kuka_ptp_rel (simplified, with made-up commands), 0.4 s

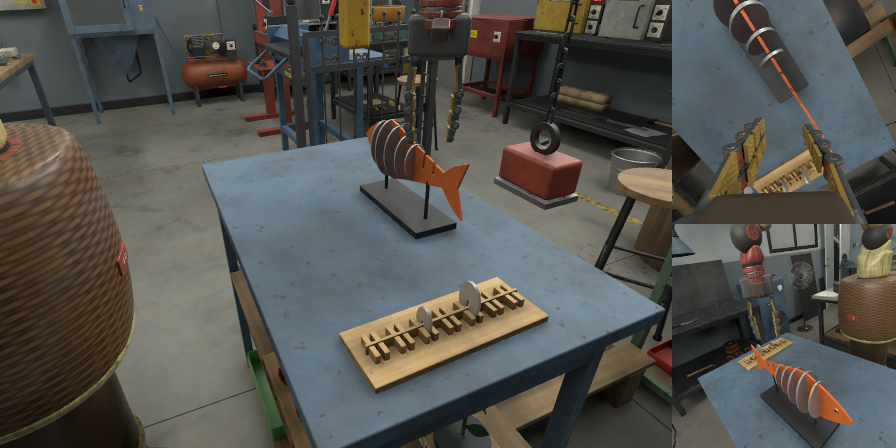R joints -2 37 19 72 1 51 -63, 731 32 232, 0 1 -100, 91 -42 0, 54. Torso joints 386. Base. Camera 375 -613 459, 23 84 -50, 96 -29 -3

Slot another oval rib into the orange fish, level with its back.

PTP_REL {A1 6.67, A2 -0.80, A3 1.70, A4 1.99, A5 -0.08, A6 -2.80, A7 8.19}
